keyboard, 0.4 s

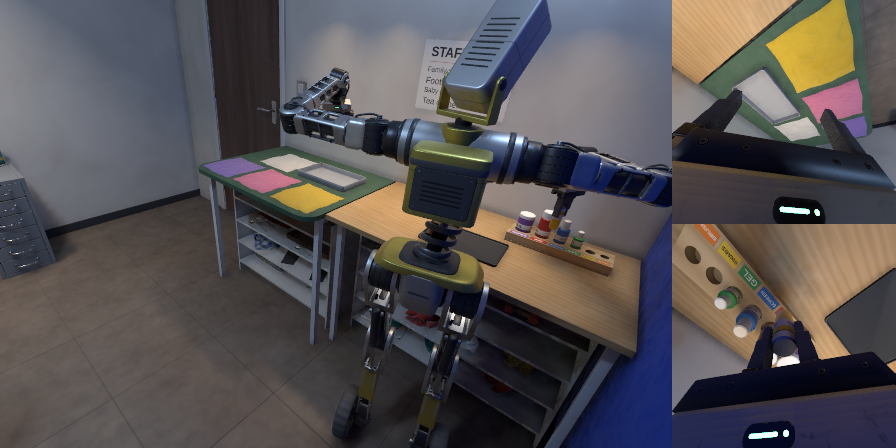R 829 479 1081, 0 100 0, -92 0 -39, 28. L 13 308 1415, -2 95 31, -100 0 -8, 110. Base. Camera 1451, 3 47 88, 100 -6 0

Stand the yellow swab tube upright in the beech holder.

R> d75 r8 s24 x4
